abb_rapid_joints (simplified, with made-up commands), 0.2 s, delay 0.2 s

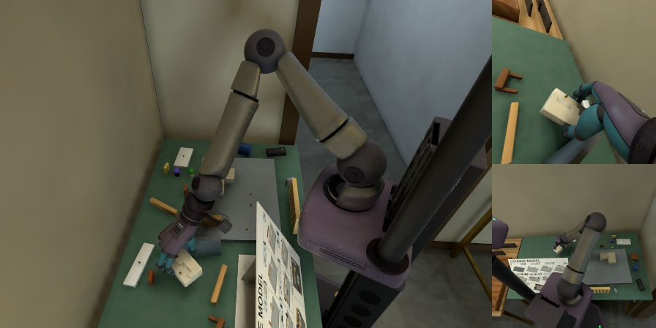R joints 6 56 45 114 49 -7 -105, 406 307 110, 0 0 -100, 33 94 1, 53, tips 15 13 125, 24 81 125, 6 81 125, -10 42 56, -22 42 51. Torso joints 793. Base. Camera 74 635 889, 31 -66 -68, -89 -46 4
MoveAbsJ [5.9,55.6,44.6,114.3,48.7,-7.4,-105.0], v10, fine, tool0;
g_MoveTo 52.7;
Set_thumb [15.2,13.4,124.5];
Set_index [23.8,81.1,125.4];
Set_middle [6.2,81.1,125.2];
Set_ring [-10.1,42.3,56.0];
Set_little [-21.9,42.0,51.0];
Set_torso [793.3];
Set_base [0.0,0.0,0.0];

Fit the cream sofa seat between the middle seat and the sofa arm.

MoveAbsJ [19.0,52.4,57.0,126.8,50.3,-25.1,-92.9], v300, fine, tool0;
g_MoveTo 37.5;
Set_thumb [16.2,36.4,120.5];
Set_index [22.9,70.2,124.4];
Set_middle [5.8,70.4,123.1];
Set_ring [-10.2,42.6,55.8];
Set_little [-21.4,41.5,51.6];
